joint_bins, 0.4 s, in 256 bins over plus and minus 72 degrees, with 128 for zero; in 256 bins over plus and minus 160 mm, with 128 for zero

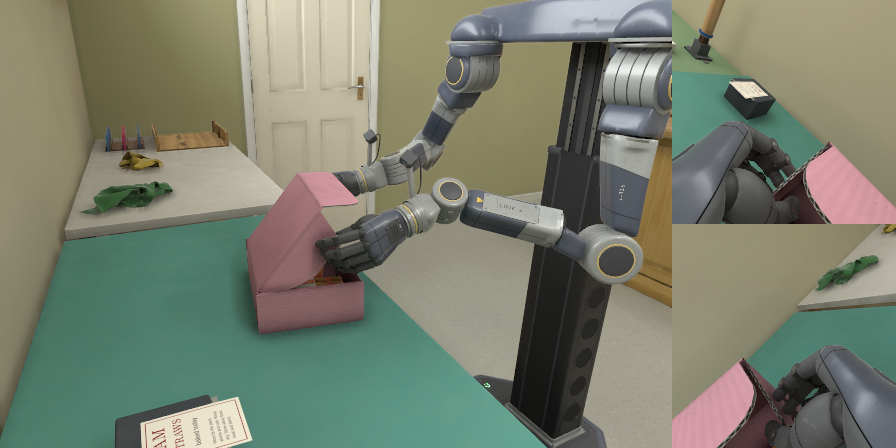R joints 91 37 -124 113 -40 -53 155, 517 -216 159, 84 42 -34, 45 -89 0, 17, tips 16 28 123, 21 64 127, 3 57 126, -12 52 122, -28 54 110. L joints 6 9 -41 95 -46 -45 131, 571 16 160, 73 -59 -35, -63 -77 -1, 15, tips 13 -30 123, 23 -62 125, 5 -59 125, -12 -54 121, -28 -58 110. Torso joints 592. Base. Camera 891 715 485, -41 -84 -35, -90 44 0

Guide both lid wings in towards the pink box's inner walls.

128 128 128 128 128 128 128 33 128 131 128 129 128 127 128 128 128 128 128 128 128 128 128 128 128 128 128 128 128 128 178 129 143 129 127 109 128 128 111 128 128 104 130 129 109 128 128 128 128 128
